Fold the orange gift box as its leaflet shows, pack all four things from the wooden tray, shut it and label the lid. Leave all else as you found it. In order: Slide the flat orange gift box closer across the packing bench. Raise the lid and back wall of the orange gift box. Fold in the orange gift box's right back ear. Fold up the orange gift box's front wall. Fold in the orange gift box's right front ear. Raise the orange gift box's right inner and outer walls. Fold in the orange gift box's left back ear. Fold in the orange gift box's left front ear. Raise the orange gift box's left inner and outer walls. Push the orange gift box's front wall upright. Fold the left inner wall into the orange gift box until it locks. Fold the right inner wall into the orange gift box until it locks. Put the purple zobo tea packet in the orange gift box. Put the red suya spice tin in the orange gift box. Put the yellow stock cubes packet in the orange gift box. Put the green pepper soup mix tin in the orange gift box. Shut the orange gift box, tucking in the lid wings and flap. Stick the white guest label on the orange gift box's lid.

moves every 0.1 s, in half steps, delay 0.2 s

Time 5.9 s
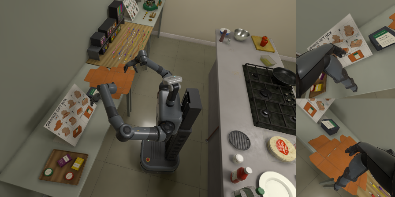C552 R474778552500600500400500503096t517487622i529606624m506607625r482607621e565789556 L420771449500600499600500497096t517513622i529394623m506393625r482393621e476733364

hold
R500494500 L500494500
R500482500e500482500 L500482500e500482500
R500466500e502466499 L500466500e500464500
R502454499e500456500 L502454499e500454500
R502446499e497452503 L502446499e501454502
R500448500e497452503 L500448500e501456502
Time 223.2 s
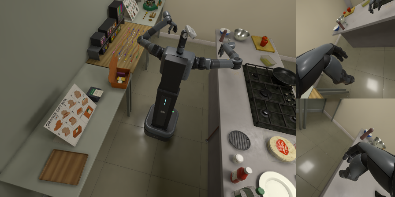C552 R727783650499600500511500599036t517521623i526573624m506573625r485574621e708724538 L582743687500600500414499450063t517493624i527414624m506414624r484414621e498753650

L498496494502500499500 B500500506
B499500513
B500500520
B500500527
R497500503 L497502503 B500500532
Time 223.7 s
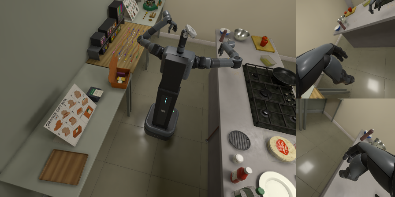C552 R726782654500600500510500600036t517521623i526573624m506573625r485574621e709724542 L581742688500600500414500448063t517493624i527414624m506414624r484414621e497753651

B500500537
B500500542
B500500547
R498500501 B500500553
B500500558
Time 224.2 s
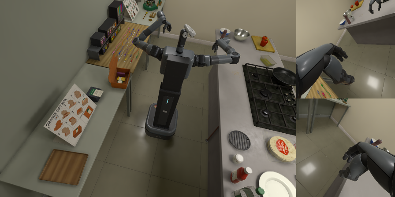C552 R712782672500600500497500600036t517521623i526573624m506573625r485574621e709724558 L564742687500600500422500438063t517493624i527414624m506414624r484414621e485754640

R498500501 L497500500 B500500562
B500500566
B500500570
B500500574
R498500501 L499500498500498500500 B500500577
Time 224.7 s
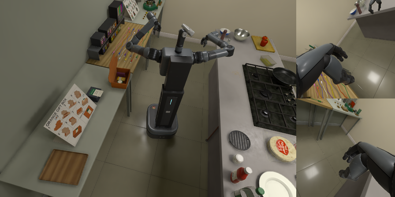C552 R683782698500600500475500597036t517521623i526573624m506573625r485574621e705724587 L534742681500600500437500422063t517493624i527414624m506414624r484414621e468754617

B500500579
B500500582
R499498498 B500500583
B500500585
R499498498502498499500 B500500586
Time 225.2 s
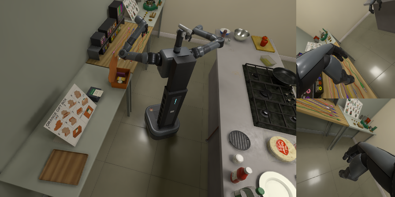C552 R636782722500600500449500586036t517521623i526573624m506573625r485574621e690724621 L499742662500600500463500407063t517493624i527414624m506414624r484414621e454754582

B500500587
R499500498500500500500 L499500498 B500500586
B500500586
B500500585
B500500584
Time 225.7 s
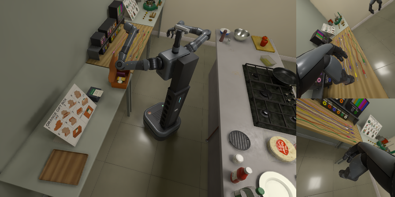C552 R580782731500600500424500564036t517521623i526573624m506573625r485574621e662724653 L469742631500600500494500400063t517493624i527414624m506414624r484414621e452754540

B500500582
B500500579
R503498500 B500500576
B500500573
B500500570
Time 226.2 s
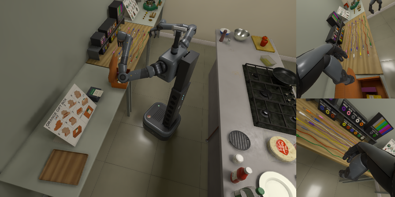C552 R520782720500600500406500535036t517521623i526573624m506573625r485574621e621724676 L449743589500600500528500404063t517493624i527414624m506414624r484414621e465754495

L501498502 B500500566
B500500561
B500500556
B500500551
L501500502 B500500546
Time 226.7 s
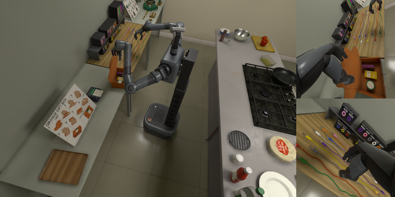C552 R484782702500600500401500513036t517521623i526573624m506573625r485574621e595724681 L444742558500600500549500413063t517493624i527414624m506414624r484414621e479753473

R501500502 B500500541
B500500536
R501500502 B500500530
B500500524
R503500500 L501500502500502500500 B500500518
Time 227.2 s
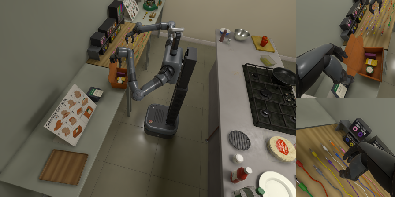C552 R460782684500600500400500496036t517521623i526573624m506573625r485574621e573724682 L445742535500600500563500423063t517493624i527414624m506414624r484414621e494754457

R503500503 L500500503 B500500512
R503500503 L500500503
hold
hold
hold
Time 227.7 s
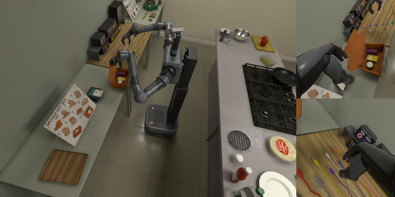C552 R452782676500600500401500490036t517521623i526573624m506573625r485574621e565724681 L447742527500600500567500426063t517493624i527414624m506414624r484414621e500754452

hold
hold
R485494473502506496500 L481510493509486498500t500496500i500505500m500504500r500504500
R469486445504514489500 L460522484519470494500t500490500i499510500m500509500r501509500
R452478415504520483500 L442534478529458488500t500488500i499512500m500512500r501512500
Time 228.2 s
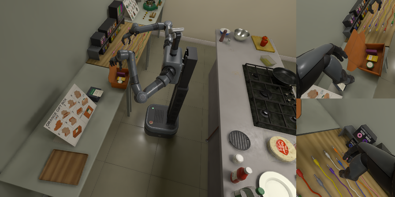C552 R452782675501600500400501492036t517521623i526573624m506573625r485574621e564725682 L445743527500600503570502429061t517492624i527415624m506415625r484415621e500754452

R441472393504524481500 L433540473534452484500t500497500i500502500m500501500r501506500
R435466380499530480500 L431546472537450479500t500488498i500506499m500503499r500505500
R435462377489532481500 L438548474538450473500t500498500i500503500m500504500
R446462386469534485500e396518454 L445548478537454466500i500501500m500501500
R460464403451536492500e439508468 L450548482535458460500t501491499i500506500m500504500
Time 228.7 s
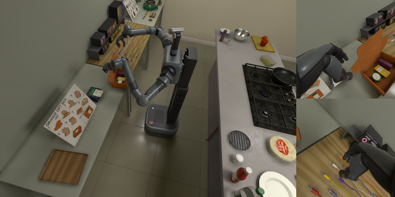C552 R439775650517599498402517513036t517521623i526573624m506573625r485574621e543739679 L430753522509594532593504462038t517479623i526426624m506423624r485426621e504762451

R475470427438534498500 L457544484529460454500t499500500i500500501m500501500
R485478445430532501500 L463536487522462452500t500494499i500503500m500503500
R493486461433528504500 L471528490516468457500t499505501i500498500m500500501
R495490473444524505500 L478522492513476466500
R498494486469514503500 L488514495507488481500i500498500
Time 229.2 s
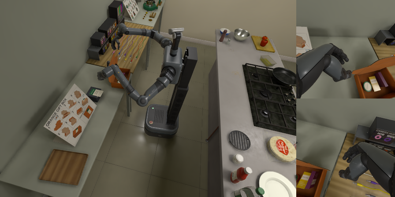C552 R430766626514582445411535528036t517521623i526573624m506573625r485574621e528744672 L419764519525574562595470497030t517475623i526429625m506427624r485427621e503768455

L496504495t500502500m500500499
R502498499
hold
hold
hold
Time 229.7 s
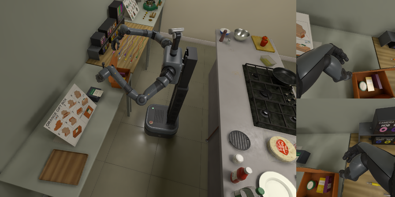C552 R429765622508570429412539529036t517521623i526573624m506573625r485574621e532748674 L416766518529568567591458503036t516480624i526427625m506427624r485427621e500767458

R504516483501502502500 L509514514498496501500
R508532467503506503500 L518530527495490504500
R512536458508520506500 L520536533492478509500
R512532461512532508500 L520532533490466513500
R515532461515538511500 L524532535489462515500
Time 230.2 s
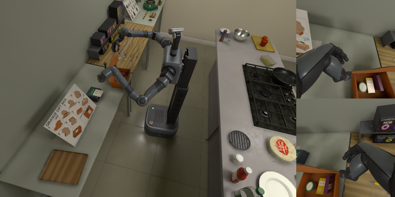C552 R430769618504571430413537533036t517521623i526573624m506573625r485574621e533749675 L418770522524570567591461509036t516480624i526427625m506427624r485427621e502770457

R513534460515540511500 L524530535487462516500
R512534461515540511500 L520530533489462515500
R508528467512536511500 L517528530490466513500
R505516478506522508500 L511518519494480508500
hold
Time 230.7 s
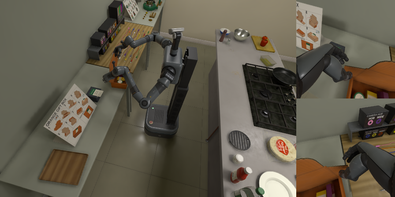C552 R432778608474579445428522566036t517521623i526573624m506573625r485574621e534754674 L423779531490578562587476544036t516480624i526427625m506427624r485427621e509777456

hold
L499500498500500500500
hold
Rt500503500i500498500m500497500r500498500 Lt500497500i500503500m500502500r500503500
Rt500505500i500496500m500495500r500496500 Lt500494500i500505500m500504500r500506500
Ri500496500m500495500r500496500 Lm500504500
Rt500504500i500496500m500495500r500496500 Lt500495500i500505500m500504500r501506500
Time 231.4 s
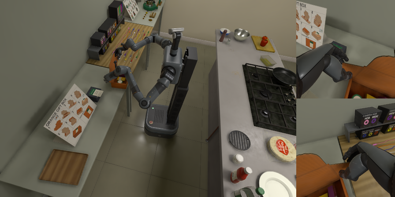C552 R432780606468579448432519571035t517521623i526572624m506573625r485573621e533756673 L424780532485579559584479550035t516479624i526428625m506427624r485428621e509779457

Ri500496500m500495500r500496500 Lt500496500i500505500m500504500r501506500
Rt500503500i500496500m500495500r500496500 Lt500496500i500505500m500499500r501506500
Rt500503500i500496500m500495500r500496500 Lt500496500i500505500r501506500
Rt500503500i500496500m500495500r500496500 Lt500496500i500505500m500498500r501506500
Rt500503500i500496500m500495500r500496500 Lt500495500i500505500r501506500
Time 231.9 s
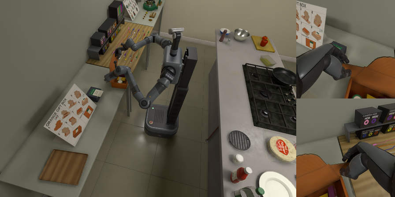C552 R432780606468579448432519571021t517527623i525566624m506564625r486566621e533756673 L424780532485579559584479550021t517471624i525436625m506432624r486438621e509779457

Rt500503500i500495500m500494499r500496500 Lt500495500i500505500r501506500
Rt500504500i500495500m500494499r500496500 Lt500495500i499505500r500505499
Rt500499500i500495500m500499500r500498500 Lt500495500i499506500
Ri500495500r500501500 Lt500495500i500505500
Ri500495500 Lt500495500r500501500
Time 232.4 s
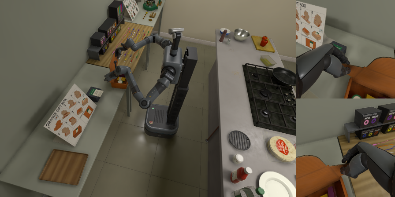C552 R432780607468579448432519571011t517531624i525559625m506558625r486561621e533756673 L424780532485579559584479550011t517464624i524444625m506430624r487447621e509779457

Rt500502500i500499500m500498499r500499500 Lt501494498i500505498m500501500r500496500
Rt501513497i500495498m500495498 Lt503483493i499511495m500505499
Rt502522493i499491495m500493497r500497499 Lt504473487i499517492m500508498
Rt502522492i499491495m500493496r500497499 Lt504472485i499518491m500508497
Rt502522492i499493497m500491496r500495498 Li498520491m500507498r500501500
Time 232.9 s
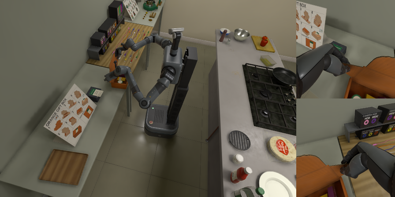C552 R432780607468579448432519571007t517531623i524553624m506557625r486561621e533756673 L424780532485579559584479549004t516460623i524447625m506432624r487445621e509779457

Rt503523490i499493496m500490495 Lt506474487m500507498
Rt504525489i499492496
Rt504527488i499490495m500489495
hold
Rm500488495
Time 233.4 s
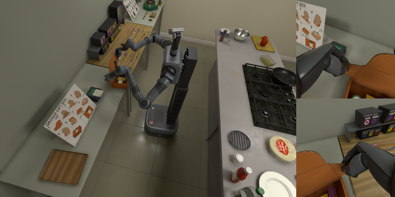C552 R433780606469579448431519570000t517536622i524548622m506557624r486560621e532756673 L424780532485579559584479549001t516458622i524448625m506434624r487445621e509779457

hold
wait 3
R501500502500504500500 L502498499500498500500
R510500497503514500500 L514500501497486503500
R521502490507526502500 L527500504494472505500
R529502481508532506500 L535500510492468509500
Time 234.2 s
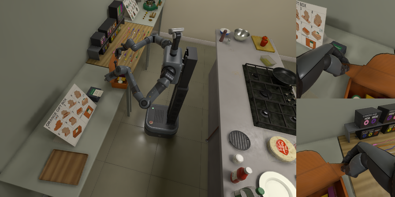C552 R433780606466580450434518573000t517536622i524548622m506556625r486559620e532757672 L425780532482579558582480553001t516458622i524448625m506434624r487445621e509779457

R532504473508532509500e473516478 L537502519493468511500
R527504464505530512500e467520470 L536504527495468512500i498521490
R520506459504530515500t503524490i499487494e459522464 L533506535496470514500
R518508459504530515500t502523490i499484493m500492496e455526457 L527508538497472515500
R516510460504526515500 L522510539499472517500
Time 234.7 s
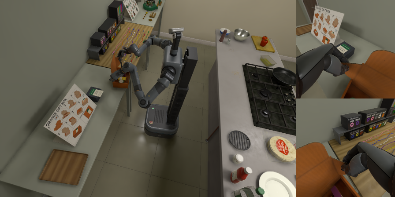C552 R439780601448579467455508589000t518538622i524552623m506552623r487556619e527760668 L432780534459579545565491575000t515457622i524447625m506434624r487445621e508782461

R519516463504520520500i499484493m500497498 L524516535501476520500t507476488i498524488
R525522468504512526500 L527522529502484524500
R529528473502506530500e510540487 L531526521503492529500t505477489i498525488m500502499
R529532478503500531500t498523489i499482492m500498499e525548492 L532530513504498533500e535524486
R530534483504496533500e534550497 L532532507503502534500t503477489i498525489m500501500r500496502e550532481
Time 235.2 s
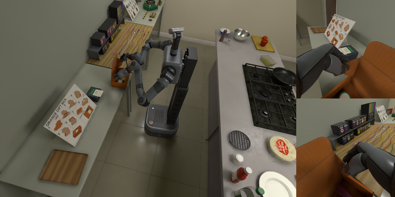C552 R445782596427566484476497597000t521538622i524554624m506550622r487556619e519767659 L439782540434568533547502588000t518456622i524443626m506439622r487448619e506786469

R531536487504496533500e538548499 L532534504503502534500e558534482
R529538488503494529500e541546499 L533536501503504531500t503477489r500500501e561532482
R529542488504494526500e544544499 L531538500503504529500i498527488e564528483
R530548493504494520500t500525488i499483492m500496498e548540501 L530544498501506523500t502478489i498526488e562524484
R527556495505492512500e549536503 L526552499499508514500t501475486i498525489e558520485
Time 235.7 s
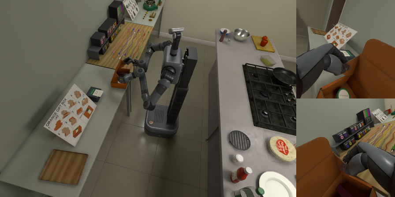C552 R452787594410541486479487597000t521538622i524554624m506550622r487556619e528779658 L447788540416541534543513590000t519456623i524442627m506440622r487445621e519794464

R514552498504494502500e534524503 L511550501497506503500e538512489
L498546501
hold
R493542498 Lt499478488m500501499r500502499
R494538500 L493538501
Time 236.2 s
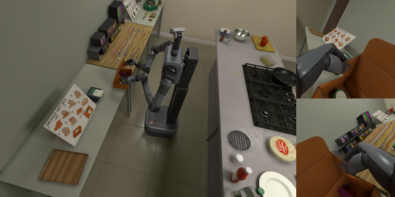C552 R457789593405529485479483596000t526542621i524556625m506553623r487556619e536785658 L453790539412529537543518589000t523453621i525439627m506440622r487446621e530797462

R497522500e514514498 L496520501e517512504
R497504500e520520496 L498502501e525518511
R493496498501498486500e515518493 L494494502498502486500e513514515
R487490498499498480500 L490490506497502481500
R483486496498498479500e502516480 L486486514498502479500
R479484494498498479500e501524470 L483484520496502477500
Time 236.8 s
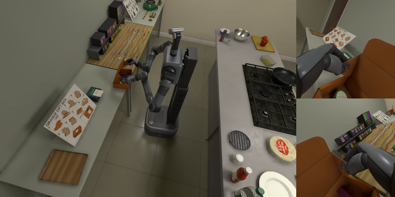C552 R457788594407534485478483596000t524541621i524556625m506553623r487556619e538788658 L452789539413534536543516589000t521454622i525440627m506440622r487447621e532800464

R485490492497498484500e501522473 L487490522499502483500
R492496491498498491500t499522489e502516480 L494496518499504490500
Re504508489 L499500514
hold
hold
